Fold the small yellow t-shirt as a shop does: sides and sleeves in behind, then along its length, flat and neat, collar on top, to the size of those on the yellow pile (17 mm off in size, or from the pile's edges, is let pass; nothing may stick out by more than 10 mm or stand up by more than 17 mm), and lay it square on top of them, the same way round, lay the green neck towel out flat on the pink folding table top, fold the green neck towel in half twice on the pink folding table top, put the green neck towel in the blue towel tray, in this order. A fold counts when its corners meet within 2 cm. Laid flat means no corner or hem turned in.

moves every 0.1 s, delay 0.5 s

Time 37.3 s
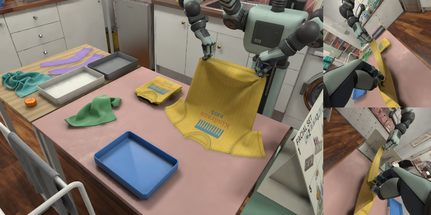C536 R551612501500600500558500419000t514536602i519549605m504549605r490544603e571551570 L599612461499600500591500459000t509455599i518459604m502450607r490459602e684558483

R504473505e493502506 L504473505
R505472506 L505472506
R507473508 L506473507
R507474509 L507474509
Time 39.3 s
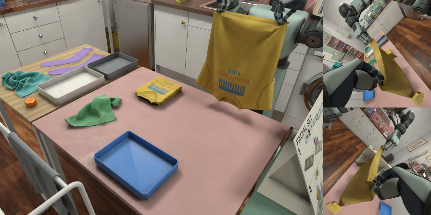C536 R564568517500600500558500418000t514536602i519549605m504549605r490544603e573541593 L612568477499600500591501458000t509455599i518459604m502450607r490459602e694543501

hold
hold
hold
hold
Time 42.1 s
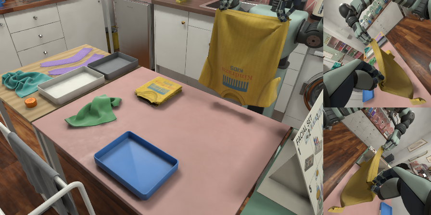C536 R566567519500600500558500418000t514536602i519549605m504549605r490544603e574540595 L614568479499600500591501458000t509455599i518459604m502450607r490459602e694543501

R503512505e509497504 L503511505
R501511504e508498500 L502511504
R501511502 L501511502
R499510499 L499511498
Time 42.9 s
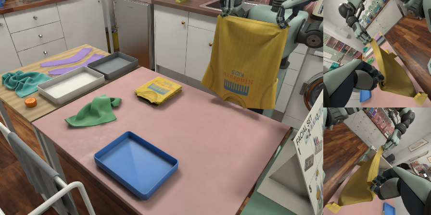C536 R569576523500600500558500418000t514536602i519549605m504549605r490544603e584535598 L617576483500600499591500458000t509455599i518459604m502450607r490459602e703546498

R489511488 L490511489
R491511490499500500500 L491511489
R492512490 L491512490
R491512490 L491512490
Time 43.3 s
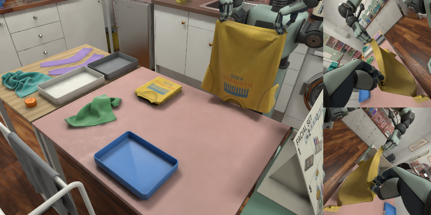C536 R567580520500600500558500418000t514536602i519549605m504549605r490544603e583536595 L616580481500600499591500458000t509455599i518459604m502450607r490459602e701547496

R491513490 L491512490
R491513490 L491513490
R491513490 L491513490
R491513490 L491513489
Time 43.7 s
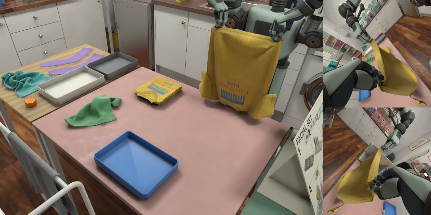C536 R562586515500600500558500419000t514536602i519549605m504549605r490544603e579539589 L611586475500600500591500458000t509455599i518459604m502450607r490459602e696549493

R491514490 L491513489
R491514490 L491513490
R491513490 L492513490
R491513490 L492513490
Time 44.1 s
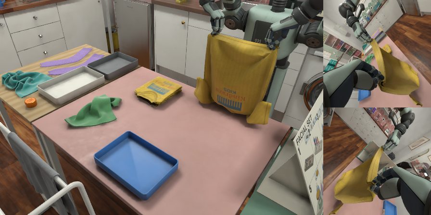C536 R557592509500600500558500419000t514536602i519549605m504549605r490544603e575543583 L606592469500600499591500458000t509455599i518459604m502450607r490459602e690551490

R491513490 L491513490
R491513490 L491513490
R491513490 L491513490
R492513490 L491513490
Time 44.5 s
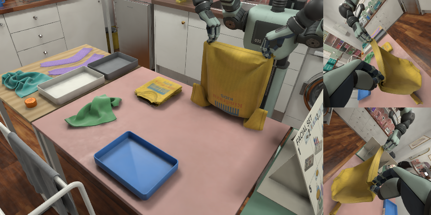C536 R553599504500600500558500419000t514536602i519549605m504549605r490543603e571547578 L602599464500600499591500458000t509455599i518459604m502450607r490459602e685554487

R492513490 L492513490
R492513491 L492513491
R492513491 L492512491
R493512492 L493512491
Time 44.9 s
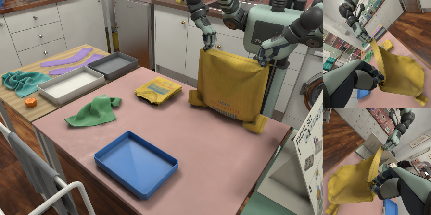C536 R549605499500600500558500419000t514536602i519549605m504549605r490543603e566553573 L597605459500600499591500458000t509455599i518459604m502450607r490459602e680557484

R493512492 L493512491
R493511492 L493511492
R493511492 L493510492
R493511493 L493510493
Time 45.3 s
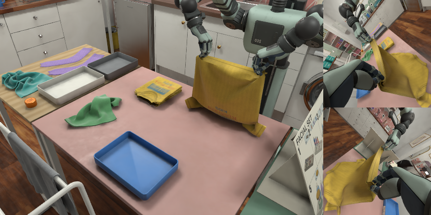C536 R545610494501600500558499419000t514536602i519549605m504549605r490543603e563558570 L594610454500600499591500459000t509455599i518459604m502450607r490459602e675560483

R494511493 L494511493
R495510493 L495510493
R496509494 L495509494
R496508495 L495508495501500500500
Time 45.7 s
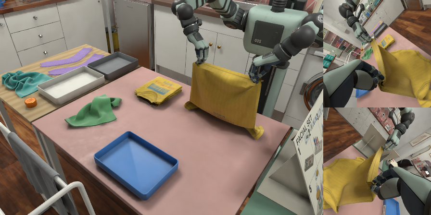C536 R542615490501600500558499419000t514536602i519549605m504549605r490543603e559565567 L590615450500600499591500459000t509455599i518459604m502450607r490459602e670564481

R496508495 L495508495
R496508495 L496508495
R497507497 L497506496
R499503499 L498503498
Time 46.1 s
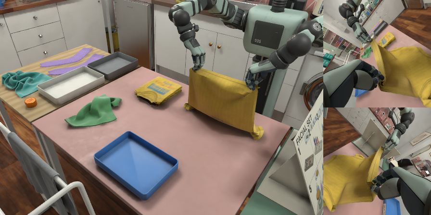C536 R538620486501600500558499419000t514536602i519549605m504549605r490543603e555573564 L587620446500600499591500459000t509455599i518459604m502450607r490459602e665568480

R501500501
hold
hold
hold
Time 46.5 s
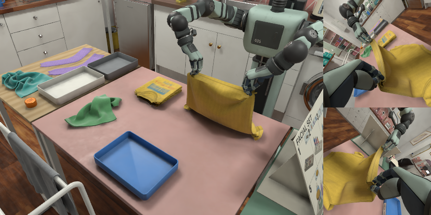C536 R536625483501600500558499419000t514536602i519549605m504549605r490543603e553581561 L584625443500600500591500458000t509455599i518459604m502450607r490459602e660574479

hold
R503500502
R503500503
R503499503
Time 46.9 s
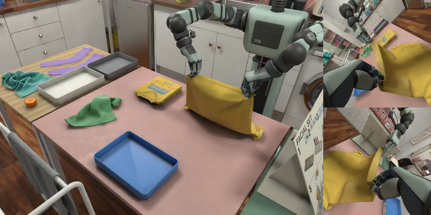C536 R535625482501600499558499419000t514536602i519549605m504549605r490543603e553582561 L584625442500600500591500458000t509455599i518459604m502450607r490459602e659574479

hold
R502500502
hold
hold
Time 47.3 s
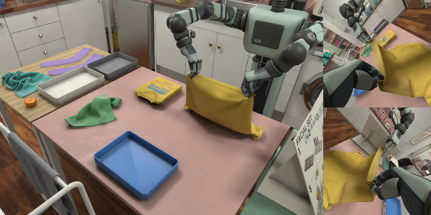C536 R535625482501600500558499419000t514536602i519549605m504549605r490543603e553581561 L584625442500600500591500459000t509455599i518459604m502450607r490459602e659574479

hold
hold
hold
L502499501
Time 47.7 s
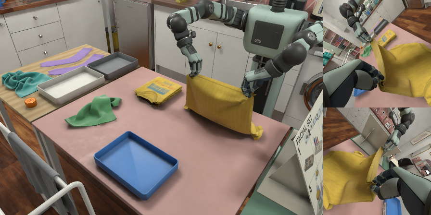C536 R535625482501600499558499419000t514536602i519549605m504549605r490543603e553581561 L584625442500600500591500458000t509455599i518459604m502450607r490459602e659574479

R503499503 L502499502
R503499504 L503499503 B502500500
R504500504 L503499504 B503500500
R504500504 L504500504 B504500500
R505500506 L505500505 B505500500
R506499507 L505499506 B507500500
R507499508 L506499507 B508500500
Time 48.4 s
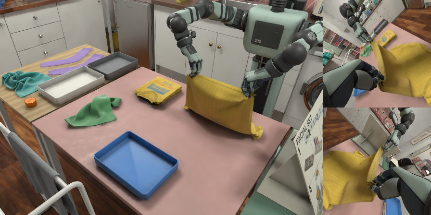C536 R536625483501600500558499419000t514536602i519549605m504549605r490543603e553580561 L584625443500600500591500458000t509455599i518459604m502450607r490459602e660574479

R507500508 L507499508 B508500500
R508499509 L507499508 B509500500
R509499510 L508499510 B511500500
R509499511 L509499510 B512500500
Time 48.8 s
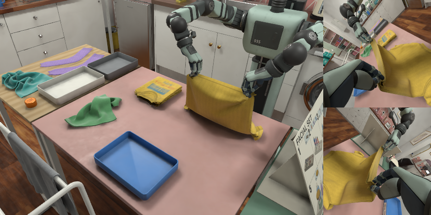C536 R536625483500600500558499419000t514536602i519549605m504549605r490543603e553577561 L584625442500600500591500459000t509455599i518459604m502450607r490459602e661572477

R509500510501500500500 L509500510 B512500500
R509500511 L509500511e511499498 B512500500
R510499512 L510499512e511499498 B513499500
R511499513 L511498512e512498499 B515499500
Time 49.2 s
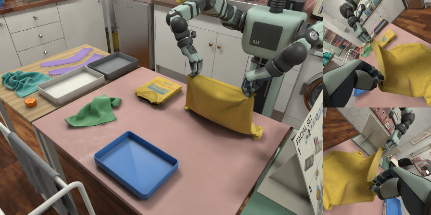C536 R536625483500600499558499419000t514536602i519549605m504549605r490543603e554569558 L584625443500600500591500459000t509455599i518459604m502450607r490459602e663569473

R510499513e512490499 L510499513 B515500500
R510500513 L509500513 B515500500
R512500513 L512500513 B516500500
R512499514 L512498514 B516500500
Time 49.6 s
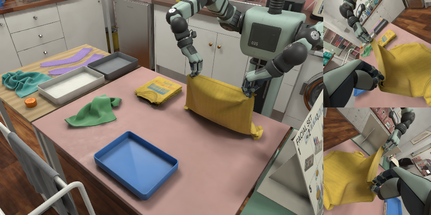C536 R536625483500600500558500418000t514536602i519549605m504549605r490543603e555563555 L584625443500600500591500459000t509455599i518459604m502450607r490459602e666567469

R511499514 L511499514 B516500500
R511499514 L511499514 B517500500
R511499515 L512499514 B517500500
R512500514 L511500513 B517500500
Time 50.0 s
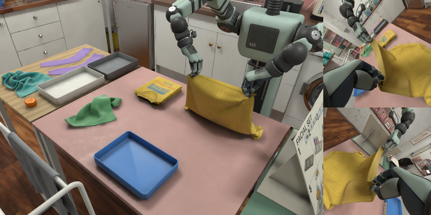C536 R536625483500600500558500418000t514536602i519549605m504549605r490543603e556558552 L584625443500600500591500459000t509455599i518459604m502450607r490459602e668566465

R512499514 L512500514 B517500500
R512499515 L512498514499500500500 B517500500
R511499514 L511499514 B516500500
R511499514 L511499514 B516500501
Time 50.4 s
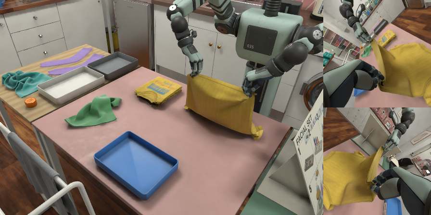C536 R536625483500600500558500418000t514536602i519549605m504549605r490543603e558552547 L584625443500600500591500459000t509455599i518459604m502450607r490459602e670563459

R511499514 L511499514 B516500501
R510500513 L510499513 B515499500
R510500512 L509499512 B515499500
R509499513 L509499512e509504499 B515500500
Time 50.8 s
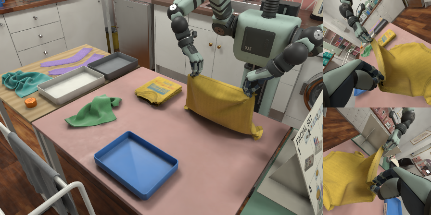C536 R536625483500600500558500418000t514536602i519549605m504549605r490543603e559547543 L584625443500600499591500459000t509455599i518459604m502450607r490459602e672562454

R509499512 L509499512 B514500500
R509500510 L509500510 B512500500
R508499511 L509499511 B512500500
R507499511 L508499511 B511500500
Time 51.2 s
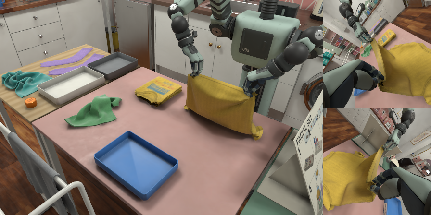C536 R536625483500600500558500419000t514536602i519549605m504549605r490543603e559545539 L584625443500600500591500459000t509455599i518459604m502450607r490459602e673562450

R507499509 L507499509 B510500500
R506500508 L506499508 B509500500
R506499508 L506500508 B509500500
R505499507 L505500507 B508500500
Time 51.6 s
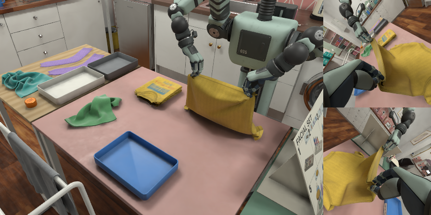C536 R536625483500600500558500418000t514536602i519549605m504549605r490543603e560542536 L585625443500600500591500459000t509455599i518459604m502450607r490459602e674563446

R504500506 L504499506 B506500500
R503500505 L503499505 B505500500
R503499505 L503499505 B504500500
R502499504 L502499503 B503500500
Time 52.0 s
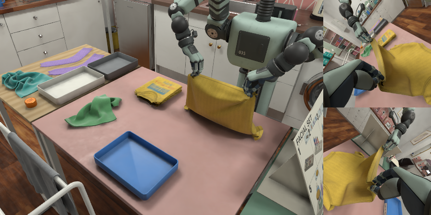C536 R536625483500600500558500418000t514536602i519549605m504549605r490543603e560541535 L585625443500600500591500459000t509455599i518459604m502450607r490459602e674563444

L501499502
hold
hold
hold
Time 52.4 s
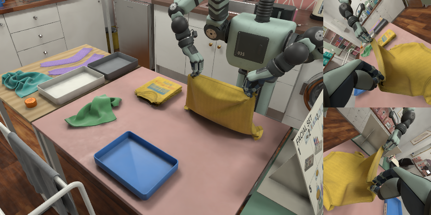C536 R536625483500600500558500418000t514536602i519549605m504549605r490543603e560541534 L585625443500600500591500459000t509455599i518459604m502450607r490459602e674563442

hold
hold
hold
R500500501 L500500501
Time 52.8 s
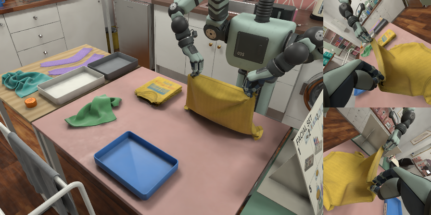C536 R536625483500600500558500418000t514536602i519549605m504549605r490543603e560540533 L585625443500600500591500459000t509455599i518459604m502450607r490459602e674564441

R498502499 L498502499
R496505497 L496505496
R494507495 L495508495
R494509494 L494508494
R494509493 L494508494
R494509493 L494509494
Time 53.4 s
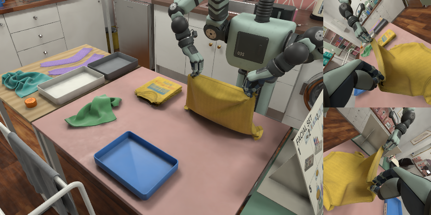C536 R536626483500600500558500419000t514536602i519549605m504549605r490543603e559541533 L584625442500600500591500459000t509455599i518459604m502450607r490459602e674564441

R493509493 L493510493
R492510493 L492510492
R492511492 L492510492
R492511492 L492510492
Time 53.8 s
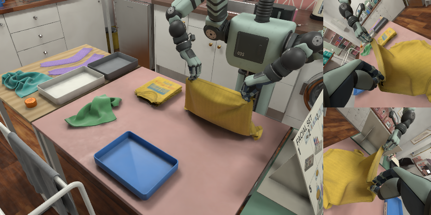C536 R534629480500600501558500418000t514536602i519549605m504549605r490543603e556542531 L582629440500600500591500459000t509455599i518459604m502450607r490459602e671564440

R492511492 L492512491
R492512491 L492512491
R491512491 L492512491
R491512491 L491512491
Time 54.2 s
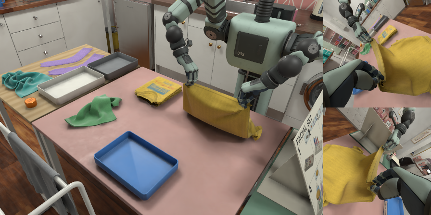C536 R530634475501600500558500419000t514536602i519549605m504549605r490543603e551547526 L578634435500600500591500459000t509455599i518459604m502450607r490459602e666566438

R491513490 L491513490
R491513490 L491513490
R491513490 L491513490
R490514490 L491513490
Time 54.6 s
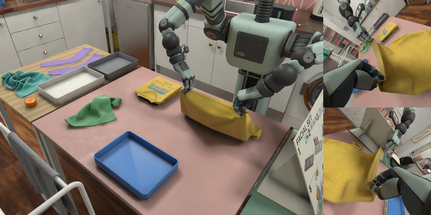C536 R527639471501600501558500419000t514536602i519549605m504549605r490543603e547550524 L575639431500600500591500459000t509455599i518459604m502450607r490459602e662567436

R490514490 L491513490
R491514490 L491514490
R492514490 L491514490
R491514490 L491513490
